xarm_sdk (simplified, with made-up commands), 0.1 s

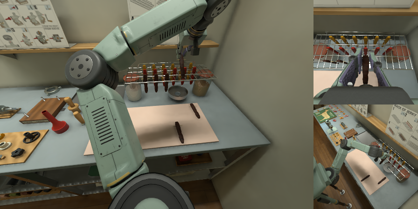R 764 -190 312, 67 1 -74, 1 -100 0, 19. Base. Head -6 43. Camera 238 -9 477, 73 -8 -68, -11 -99 0
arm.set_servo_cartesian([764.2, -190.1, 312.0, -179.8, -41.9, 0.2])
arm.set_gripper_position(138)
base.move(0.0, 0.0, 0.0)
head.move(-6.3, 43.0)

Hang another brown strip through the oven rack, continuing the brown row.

arm.set_servo_cartesian([767.3, -190.0, 312.3, -179.7, -43.4, 0.2])
arm.set_gripper_position(75)
base.move(0.0, 0.1, 0.0)
